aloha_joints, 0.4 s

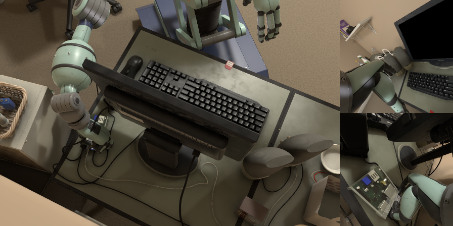R joints 45 51 -13 49 67 -75 -93, 594 -618 14, 21 -38 -90, 51 83 -23, 9, tips 17 30 106, 18 63 108, 7 45 62, -10 43 55. L joints 110 5 -81 93 73 -98 85, 504 -92 330, 0 0 -100, -100 0 0, 96, tips 15 12 123, 21 -106 124, 4 -106 125, -13 -107 122. Torso joints 293. Camera 1006 -490 1240, -34 10 -94, 33 94 -2
[1.928, 0.095, -1.410, 1.631, 1.273, -1.716, 1.491, 1.00, 0.015, 0.012, 0.123, 0.021, -0.106, 0.124, 0.004, -0.106, 0.125, -0.013, -0.107, 0.122, 0.782, 0.886, -0.229, 0.858, 1.174, -1.314, -1.623, 0.09, 0.017, 0.030, 0.106, 0.018, 0.063, 0.108, 0.007, 0.045, 0.062, -0.010, 0.043, 0.055, 0.293]

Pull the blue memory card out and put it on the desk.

[1.927, 0.093, -1.411, 1.627, 1.273, -1.715, 1.489, 1.00, 0.015, 0.012, 0.123, 0.021, -0.106, 0.124, 0.004, -0.106, 0.125, -0.013, -0.107, 0.122, 0.619, 0.917, -0.168, 1.038, 1.158, -1.162, -1.522, 0.00, 0.018, 0.037, 0.103, 0.019, 0.056, 0.105, 0.007, 0.045, 0.062, -0.010, 0.043, 0.055, 0.293]
